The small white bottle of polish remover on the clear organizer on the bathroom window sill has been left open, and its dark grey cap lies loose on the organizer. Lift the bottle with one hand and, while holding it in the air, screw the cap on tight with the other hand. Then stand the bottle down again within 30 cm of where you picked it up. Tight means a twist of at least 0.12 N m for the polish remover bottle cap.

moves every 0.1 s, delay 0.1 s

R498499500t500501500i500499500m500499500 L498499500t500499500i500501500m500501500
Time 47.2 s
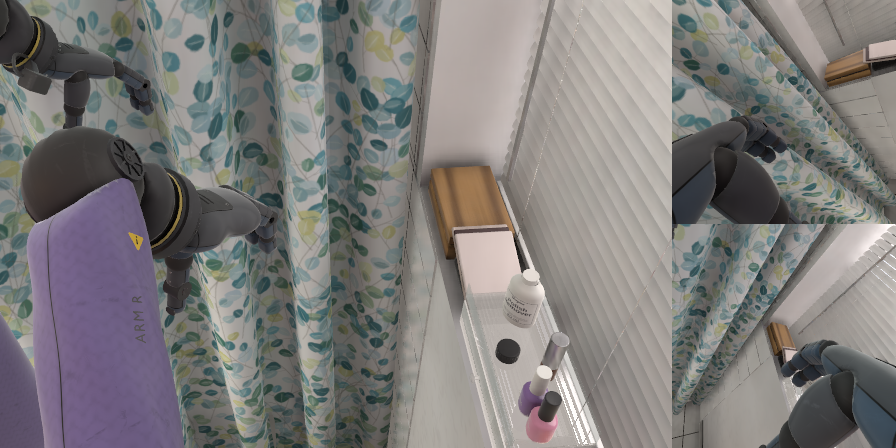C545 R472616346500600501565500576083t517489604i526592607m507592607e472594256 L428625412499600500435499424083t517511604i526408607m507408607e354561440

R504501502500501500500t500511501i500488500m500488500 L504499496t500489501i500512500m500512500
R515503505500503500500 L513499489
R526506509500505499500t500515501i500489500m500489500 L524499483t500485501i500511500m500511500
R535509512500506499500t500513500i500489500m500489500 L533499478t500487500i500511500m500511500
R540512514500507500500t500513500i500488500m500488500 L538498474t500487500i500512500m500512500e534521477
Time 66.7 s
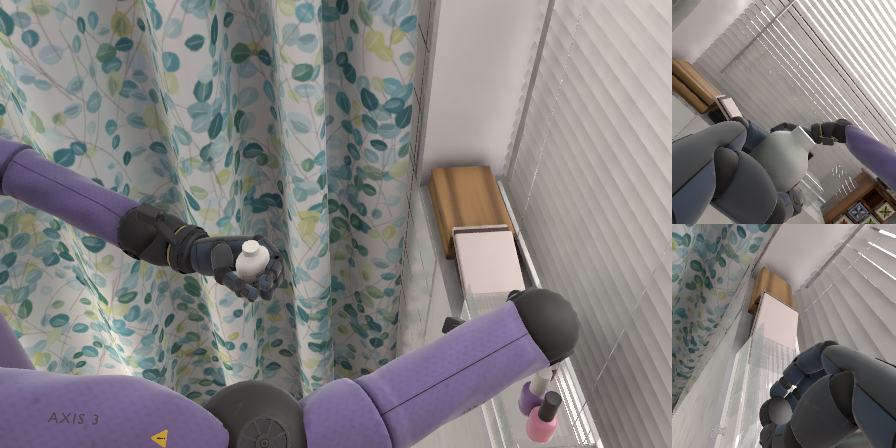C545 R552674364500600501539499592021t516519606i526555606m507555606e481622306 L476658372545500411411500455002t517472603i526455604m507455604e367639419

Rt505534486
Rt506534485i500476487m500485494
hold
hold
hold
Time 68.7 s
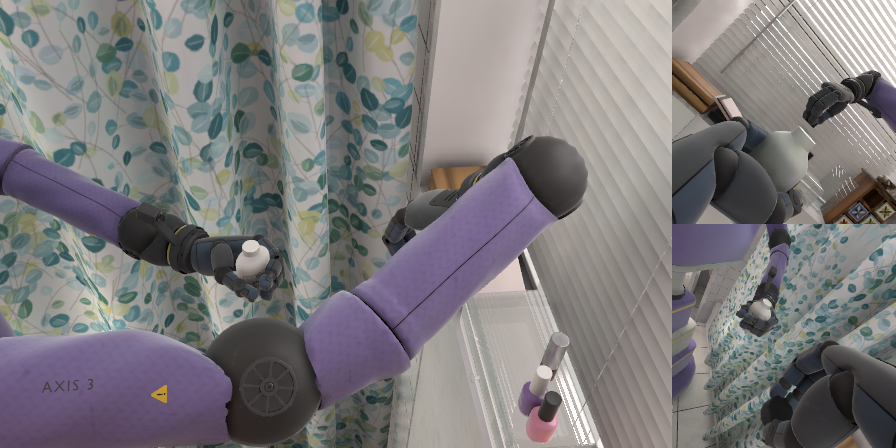C545 R520640368500600500423500564019t515521605i526555606m507555606e484610312 L476658372545500411411500455002t517472603i526455604m507455604e367639419

R469492505499466501500e498488515
R471493505499468501500e499485512
R471492505500469500500e500480508 Le502498499
R471492505500469500500e499476506
R469493505500467500500e499474509
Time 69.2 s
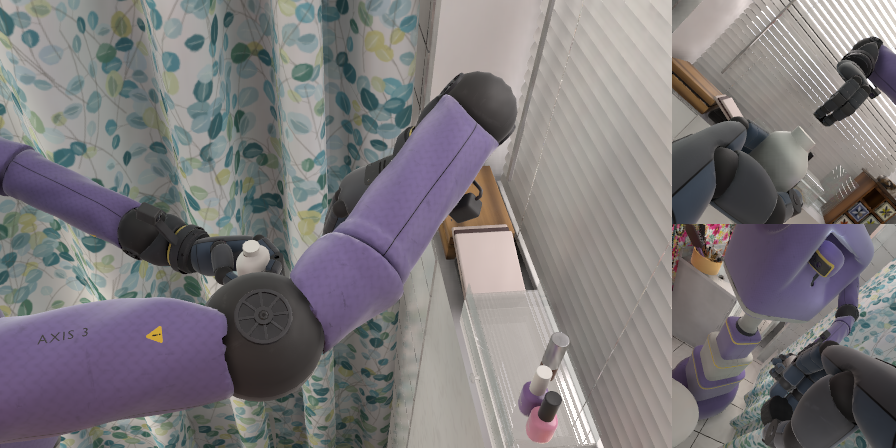C545 R505636371500600500400500505019t515521605i526555606m507555606e484603317 L476658372545500411411500455002t517472603i526455604m507455604e367639419

R465495506500462501500e497473514 Le502497499
R462493508500459501500e495472519
R461494510500457500500e492473520
R461495510500456500500e491477522
R464496509500459500500e490479521
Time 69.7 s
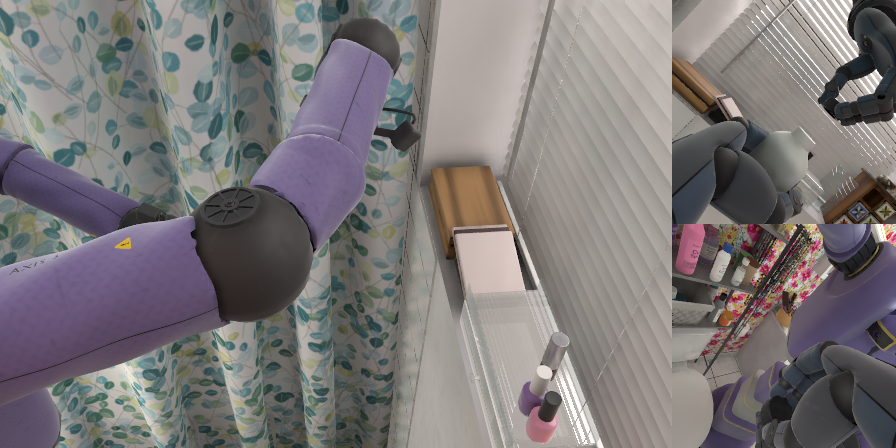C545 R486633376500600500424500435019t515521605i526555606m507555606e482587323 L476658372545500411411500455002t517472603i526455604m507455604e367638419

R468496508500464500500t507534485e490483519
R475497507500472500500e492491516 Lt502471486m500504500
R482498505500481500500e493492513
R490498503500491501500e495494508
hold
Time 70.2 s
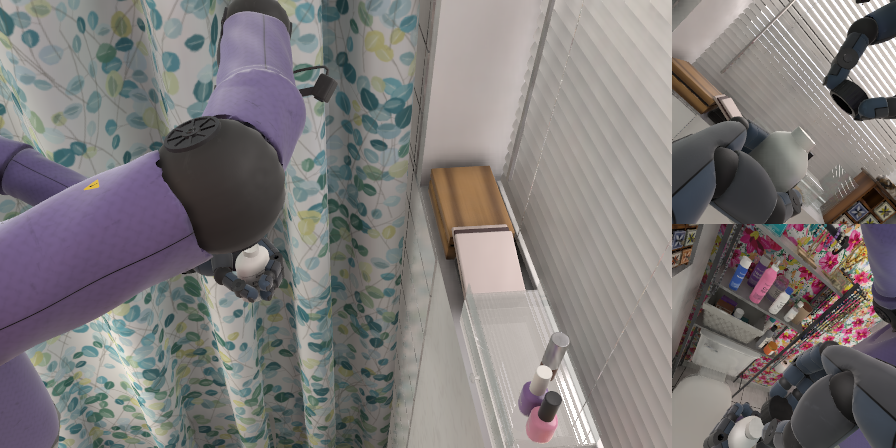C545 R473632379500600500468500405019t516521605i526555606m507555606e478579331 L476658372545500411411500455002t517472603i526455604m507455604e367638419

R498499499500500500500
hold
hold
hold
R497505500e498499504
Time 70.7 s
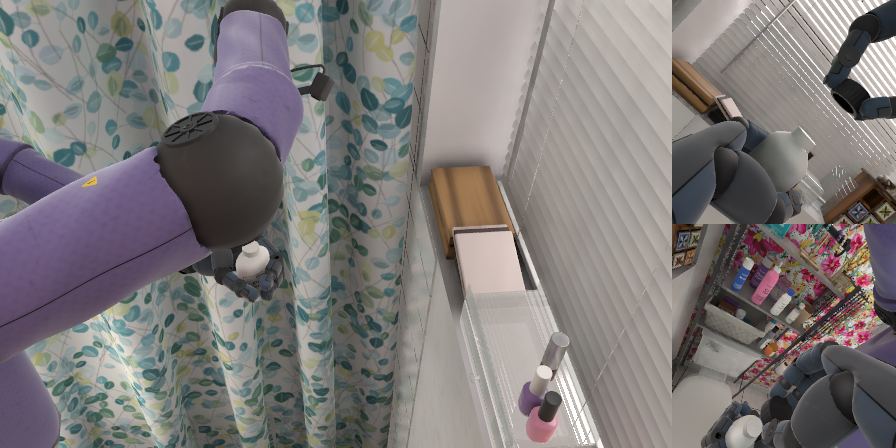C545 R473632379500600500469500405019t516521605i526555606m507555606e477578331 L476658372545500411411500455002t517472603i526455604m507455604e367638419

R497512501e497498506
R497514501e498502506
R498513500e499504505
R498512499e500506503
R498509500
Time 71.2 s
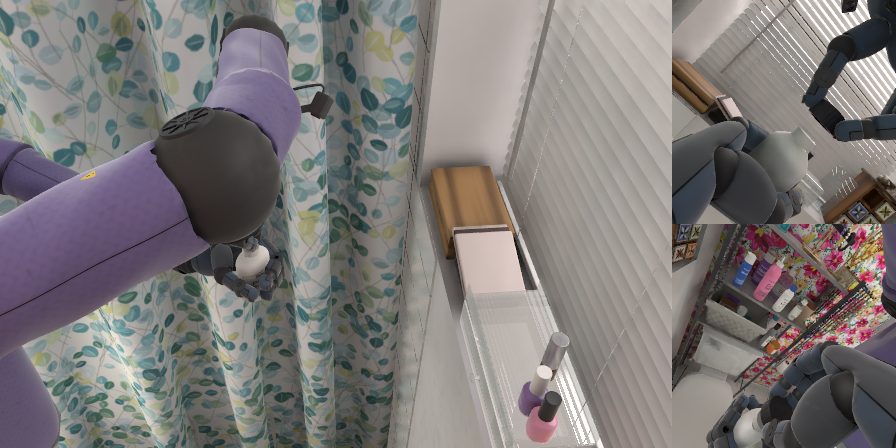C545 R473639380500600500469500405019t516521605i526555606m507555606e477578333 L476658372545500411411500455002t517472603i526455604m507455604e367638419

R498506500
R497504500
R497502500
R498502499
R498501499
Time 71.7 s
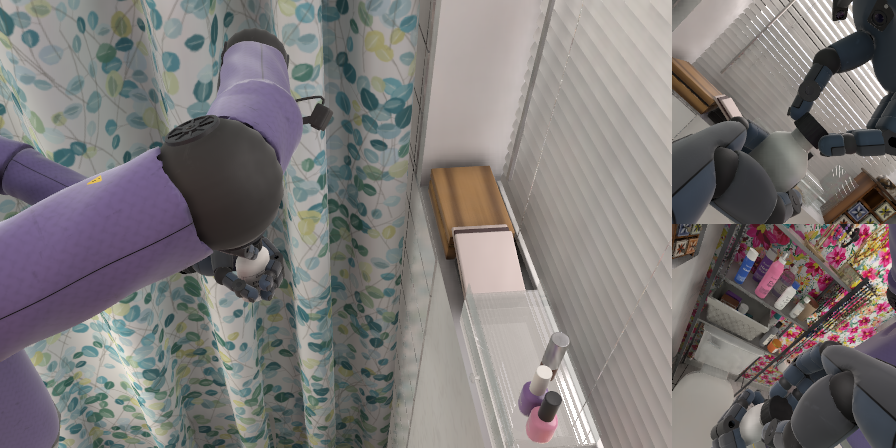C545 R472643380500600500469500405019t516521605i526555606m507555606e477580333 L476658372545500411411500455002t517472603i526455604m507455604e367638419

R498501499
R498500500
hold
hold
R498499500500513499500
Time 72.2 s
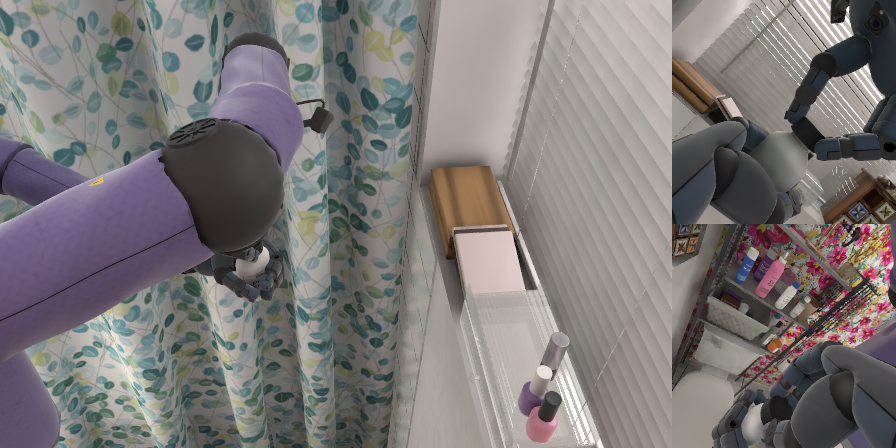C545 R473644380500600500469500405019t516521605i526555606m507555606e477581333 L476658372545500411411500455002t517472603i526455604m507455604e367638419

R498499499500528499500
R499499499501542500500e507506488
R499499499501551500500
R499499499500555500500e510502473
R498499499500555500500
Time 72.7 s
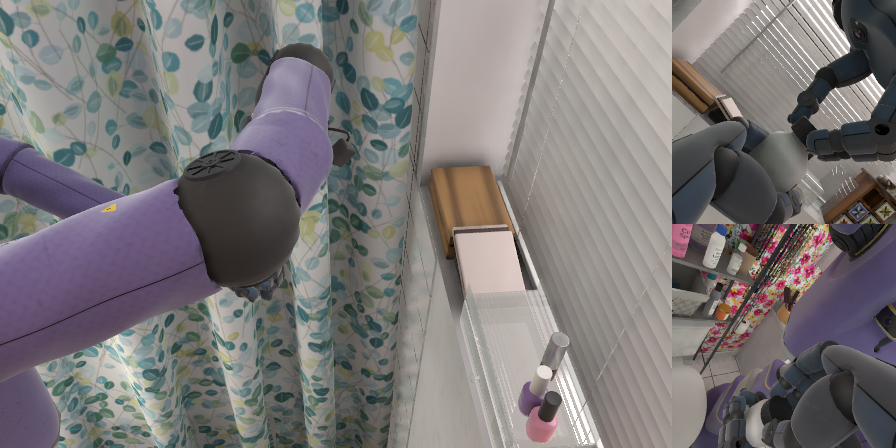C545 R473644380500600500416500446019t516521605i526555606m507555606e480583327 L476658372545500411411500455002t516472603i526455604m507455604e367638419

R498499499501555499500e510500460
R498500499501556499500
R498500499500556500500
R499500499500555500500
R499500500501549499500
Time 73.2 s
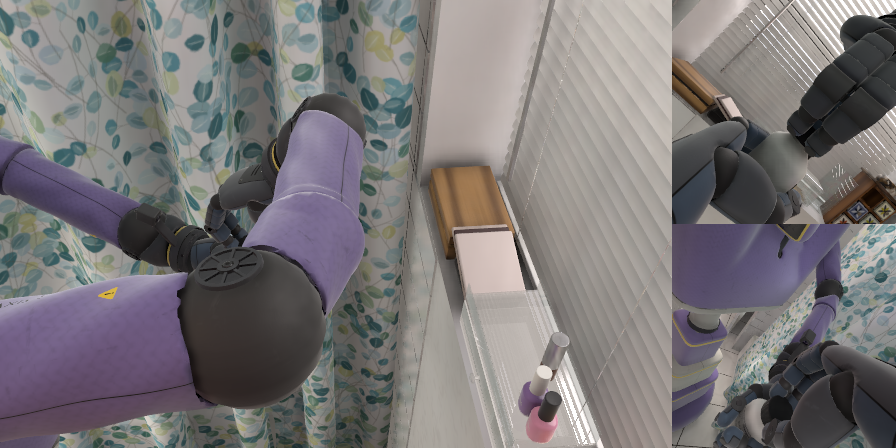C545 R472644380500600499410500545019t516521605i526555606m507555606e485583305 L476658372545500411411500455002t516472603i526455604m507455604e367638419

R498500500501543499500
R498500499500537499500e496489479 Lt504471486m500504499
R498500499500531499500
R498500499500526499500
R498500499500524500500e495483497
